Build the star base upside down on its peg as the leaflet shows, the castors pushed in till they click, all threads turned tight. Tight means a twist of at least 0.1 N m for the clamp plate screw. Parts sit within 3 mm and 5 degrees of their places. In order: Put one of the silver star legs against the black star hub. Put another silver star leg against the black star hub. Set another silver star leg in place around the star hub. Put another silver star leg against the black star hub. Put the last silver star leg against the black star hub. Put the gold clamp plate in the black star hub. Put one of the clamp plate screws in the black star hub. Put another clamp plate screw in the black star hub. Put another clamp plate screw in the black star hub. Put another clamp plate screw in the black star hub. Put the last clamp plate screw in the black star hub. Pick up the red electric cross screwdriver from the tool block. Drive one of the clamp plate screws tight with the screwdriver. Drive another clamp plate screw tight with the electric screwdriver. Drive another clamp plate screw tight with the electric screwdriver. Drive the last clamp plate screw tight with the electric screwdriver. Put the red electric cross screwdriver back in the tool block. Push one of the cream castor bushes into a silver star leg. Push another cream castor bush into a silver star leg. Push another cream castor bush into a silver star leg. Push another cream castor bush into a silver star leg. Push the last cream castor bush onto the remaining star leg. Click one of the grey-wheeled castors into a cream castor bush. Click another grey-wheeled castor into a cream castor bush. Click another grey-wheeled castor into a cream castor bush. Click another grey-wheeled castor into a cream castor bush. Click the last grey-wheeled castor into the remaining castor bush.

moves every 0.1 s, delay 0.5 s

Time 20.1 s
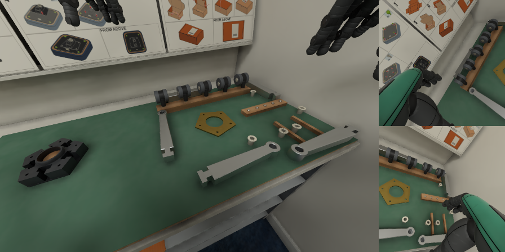C540 R549515298500600500515500599096t515488623i521606624m504606625r487607622l472604602e612504234 L459500325499600500484500401096t515512623i521394624m504394625r487393622l472396602e396503268 E510519

hold
R500501500 L500501500
Re501497498 Le498498498
R500501500e502493496 L500501500e496494496
Re502490494 Le495490494
Re502488493 Le494489493
Re502486492 Le494488493
Re502484491 L500501501e493485491
Re502484491 Le493484491
Re502483491 Le494484491
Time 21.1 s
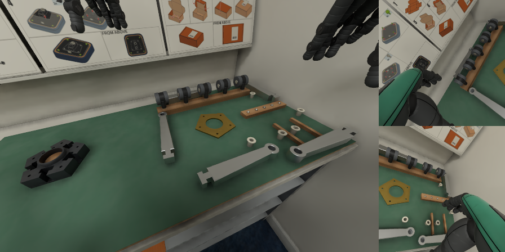C540 R549518299500600500515500599096t515488623i521606624m504606625r487607622l472604602e613505234 L459503327499600500484500401096t515512623i521394624m504394625r487393622l472396602e395504268 E510519

Re502483492 Le494484492
Re501484492 L500500500e495484492
R500500500e501484493 Le496485493
R500500499e501488495 Le497488494
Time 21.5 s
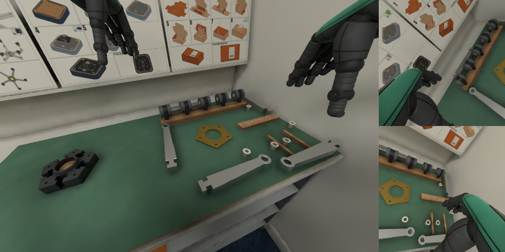C537 R550528304500600500515500599096t515488623i521606624m504606625r487607622l472604602e614509236 L460513332499600500484500401096t515512623i521394624m504394625r487393622l472396602e393509271 E510519

Re500490496 L500498500e497490495
R500500499 Le498493496
hold
R500499500
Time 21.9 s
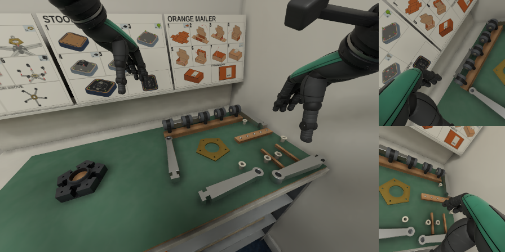C533 R551540310500600500515500599096t515488623i521606624m504606625r487607622l472604602e616514238 L462525338499600500484500401096t515512623i521394624m504394625r487393622l472396602e392514273 E510519

hold
hold
hold
E497500
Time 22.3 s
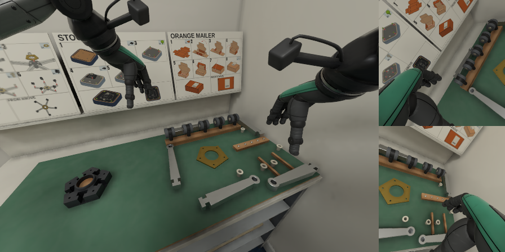C531 R552548314500600500515500599096t515488623i521606624m504606625r487607622l472604602e617517240 L462533342499600500483500401096t515512623i521394624m504394625r487393622l472396602e392517275 E510519

E484502
E467504
E459505
E468504
hold
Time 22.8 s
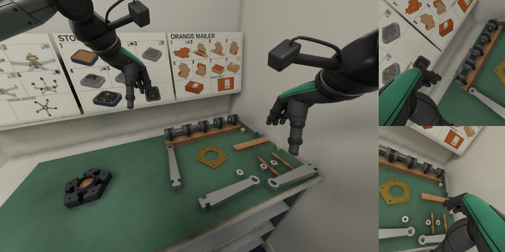C532 R552548314500600500515500599096t515488623i521606624m504606625r487607622l472604602e617517240 L462533342499600500484500401096t515512623i521394624m504394625r487393622l472396602e392517275 E510519

hold
hold
hold
hold
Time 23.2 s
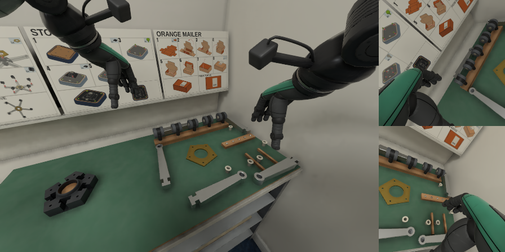C532 R543547319500600500505500600096t515488623i521606624m504606625r487607622l472604602e615517252 L451532338499600500494500400096t515512623i521394624m504394625r487393622l472396602e387516264 E504520

hold
B500501501
B498505508
B495512521
B491520535
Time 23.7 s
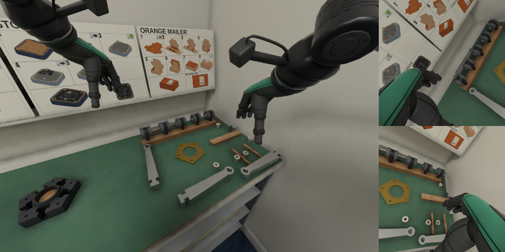C533 R537547321500600500499500600096t515488623i521606624m504606625r487607622l472604602e613516259 L444532335499600500500500400096t515512623i521394624m504394625r487393622l472396602e385516257 E500520

B487528548
B483534559
B481538567
B480540571
B480540572
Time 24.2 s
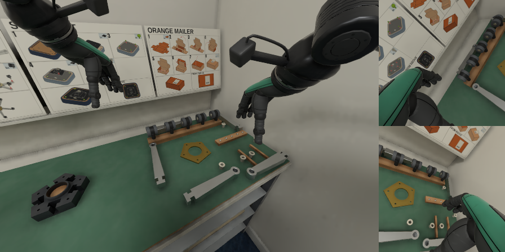C533 R537547321499600500499500600096t515488623i521606624m504606625r487607622l472604602e614516257 L444532335499600500500500400096t515512623i521394624m504394625r487393622l472396602e386516258 E500520

B480539570
B482537565
B485532556
B488525544
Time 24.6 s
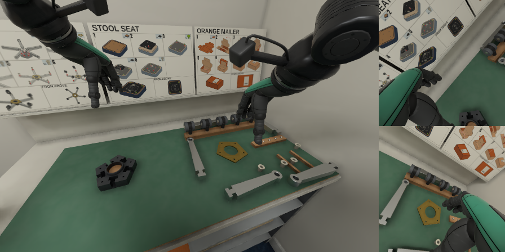C533 R537547321500600500499500600096t515488623i521606624m504606625r487607622l472604602e617516256 L444532335499600500500500400096t515512623i521394624m504394625r487393622l472396602e389516261 E500520

B492517530
B496509515
hold
hold
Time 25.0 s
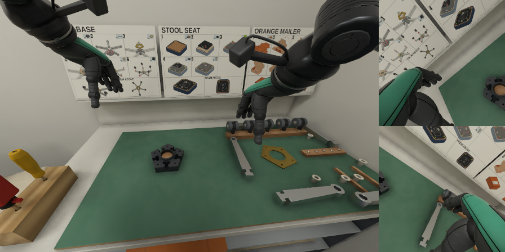C533 R537547321500600500499500600096t515488623i521606624m504606625r487607622l472604602e617517257 L444532335500600500500500400096t515512623i521394624m504394625r487393622l472396602e389516260 E500520

hold
hold
hold
hold
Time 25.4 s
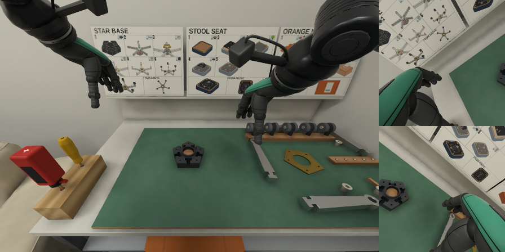C533 R537547321500600500499500600096t515488623i521606624m504606625r487607622l472604602e614516259 L444532335500600500500500400096t515512623i521394624m504394625r487393622l472396602e386516257 E500520

hold
hold
hold
hold
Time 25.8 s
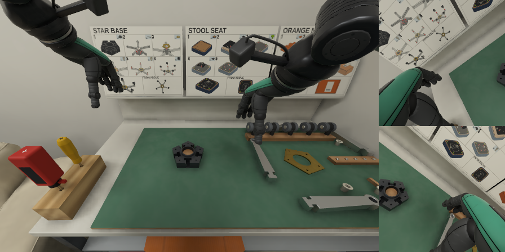C533 R537547321500600500499500600096t515488623i521606624m504606625r487607622l472604602e613516259 L444532335499600500500500400096t515512623i521394624m504394625r487393622l472396602e386516257 E500520

hold
Ri501500500r500487501l500497502
Ri502500500m501500500r500460494l502476507
Rm502500500r502439468l506444494
Ri502500500m502500500r503448451l507438465
Rr502474452l505460454
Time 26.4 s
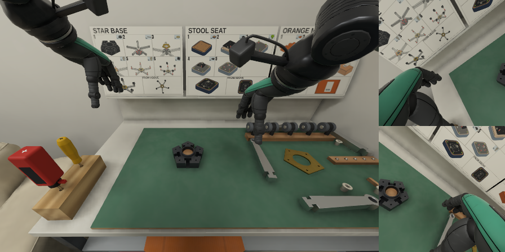C533 R537547321500600500499500600096t515488623i521606624m504606625r487607622l472604602e613516259 L444532335499600500500500400096t515512623i521394624m504394625r487393622l472396602e385516257 E500520

Rr501495473l502489463
Rr500500490l500500487
Rt500501500i500497501m500499500r500500497l500501494
R511505502t500506501i500490501m500493500 L492500495500501500500
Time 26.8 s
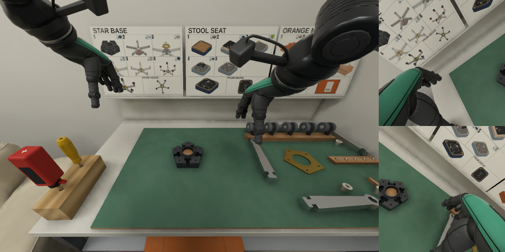C533 R537547321500600500499500600096t515488623i523605624m505606625r488554605l475563606e613516259 L444532335499600500500500400096t515512623i521394624m504394625r487393622l472396602e385516257 E500520

R526512504t500511501i500485501m500488500 L480501490500503500500
R538518506t500515501i500488500m500488500 L469502484500505500500
R545520507500499500500t500513501i500490500m500488500 L463502481500506500500
R547522506t500512500i500489500m500488500 L460503479500507500500
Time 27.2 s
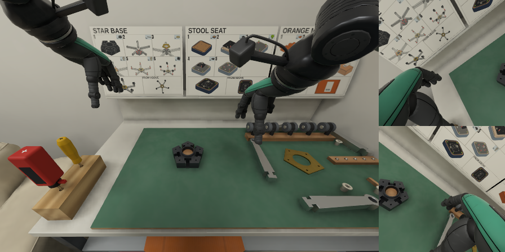C533 R537547321500600500499500600096t515488623i524605624m506606625r490540567l479538562e613516259 L444532335499600500500500400096t515512623i521394624m504394625r487393622l472396602e385516257 E500520

R548523505t500513500i500489500m500488500 L459503479499507499500
R549524502t500511500i500491500m500488500 L459504480499506500500
R549524498t500504500m500495500 L460506480500506500500
R547525493500499500500t500502500m500495500 L468511483500505500500
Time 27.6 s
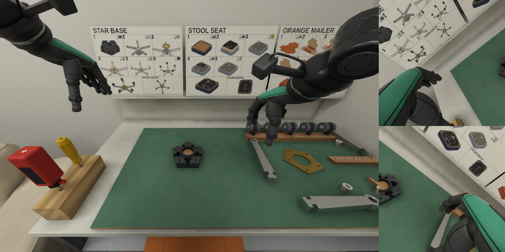C533 R549553323500600500499500600076t515501624i524590625m506594625r490540566l478539559e618522253 L435533330499600500494500400096t515512623i521394624m504394625r487393622l472396602e381520251 E500520

R546525488t500499500i500499500m500499500 L479515489499503500500
R544525483t500508499i500495499m500495499r500500499l501501499 L490512495499502500500
R542525477t500502500i500499500m500499500r501500500l501501500e499522456 L497505499
R539525472i500501500e495524454
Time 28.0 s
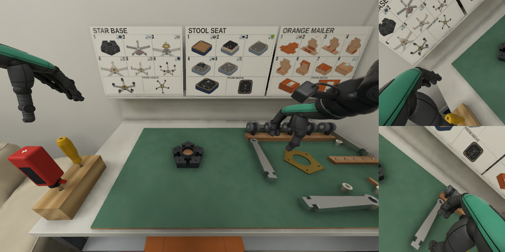C533 R570563325499600500498500600049t515515625i524578626m506580625r490540566l478539559e626533239 L417535321500600500485500401096t515512623i521394624m504394625r487393622l472396602e374529238 E500520

R535524468500499499500r500500501l500500501e492522453
R532522468i500501500e489517456 L500499499
R530524469e487516461
R523524477e488512469
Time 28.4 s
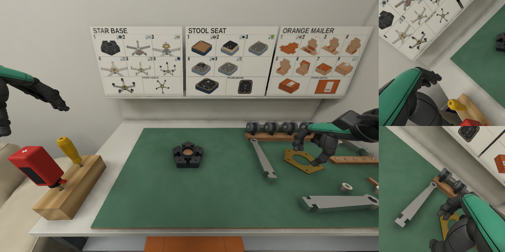C533 R590574320499600500497500600042t515518624i524574625m506576625r490540565l479539559e628542222 L409540317501600500480500402096t515512623i521394624m504394625r487393622l472396602e372535229 E500520

R516525485e491507480 L500499501
R508518492e495504489 Le500498499
R503508496
hold
